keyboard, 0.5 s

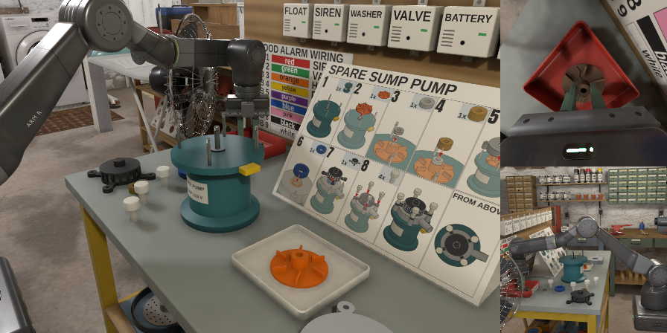R -8 364 990, 0 100 0, 100 0 1, 25. Base. Camera 396, 0 41 91, 100 1 0

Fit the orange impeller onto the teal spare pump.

> r5 z11
